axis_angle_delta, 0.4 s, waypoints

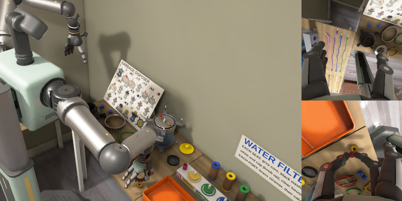R 257 -499 65, 1 0 -100, -84 54 -1, 8, tips 0 -14 144, 23 83 143, 0 12 146, -23 85 142. L 476 235 349, 0 0 -100, 0 -100 0, 126, tips 0 76 145, 23 -74 147, 0 -74 147, -23 -74 147. Base. Camera -437 -1032 1201, 64 48 -60, 64 -76 7

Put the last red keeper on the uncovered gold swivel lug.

right position: 8.6 4.7 3.5; rotation: 0.02 0.02 -1.00 17.1; gripper: 0.0; thumb: 0.0 1.0 -0.4; index: 0.0 -0.4 0.1; middle: 0.0 -1.5 -0.7; ring: 0.0 0.0 0.0
left position: 0.1 0.0 -0.1; rotation: -0.66 0.75 -0.06 0.1
